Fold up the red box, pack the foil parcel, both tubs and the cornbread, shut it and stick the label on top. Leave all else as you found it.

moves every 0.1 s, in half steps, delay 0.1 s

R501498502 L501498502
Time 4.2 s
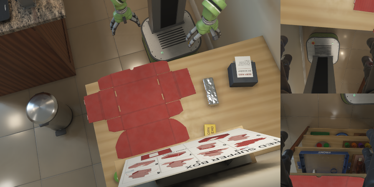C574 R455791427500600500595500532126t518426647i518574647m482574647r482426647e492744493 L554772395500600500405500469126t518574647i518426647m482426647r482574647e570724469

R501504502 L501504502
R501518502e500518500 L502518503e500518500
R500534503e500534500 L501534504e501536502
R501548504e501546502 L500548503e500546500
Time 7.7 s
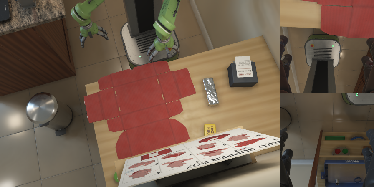C574 R404810419500600500596500529126t518426647i518574647m482574647r482426647e446763484 L502791385500600500404500471126t518574647i518426647m482426647r482574647e524743459

B493438496
B493441496
B494445496
B495449496
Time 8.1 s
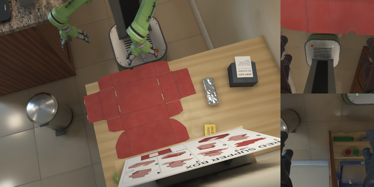C574 R377810415500600500596500528126t518426647i518574647m482574647r482426647e420763480 L475791380500600500404500472126t518574647i518426647m482426647r482574647e497743454

B495454497
R504498502 B495461497
B496468497
B497475498
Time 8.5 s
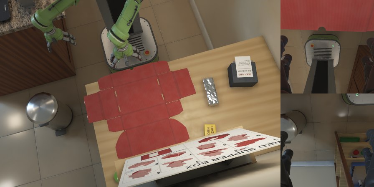C574 R358810413500600500596500527126t518426647i518574647m482574647r482426647e400763478 L455791377500600500404500473126t518574647i518426647m482426647r482574647e477743450

B498483499
B499491500
hold
hold
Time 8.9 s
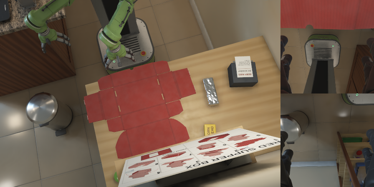C574 R352810412500600500596500527126t518426647i518574647m482574647r482426647e392763477 L449791376500600500404500474126t518574647i518426647m482426647r482574647e469743449

hold
hold
hold
hold
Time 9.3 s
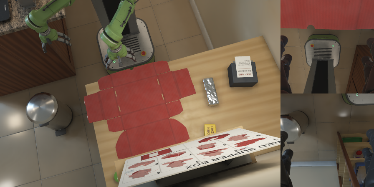C574 R353810412500600500596500527126t518426647i518574647m482574647r482426647e392763476 L450791376500600500404500474126t518574647i518426647m482426647r482574647e469743449

hold
hold
hold
R497496472497500500500t500503500i500497500m500497500r500503500 L517498492495500494500t500497500i500504500m500504500r500496500
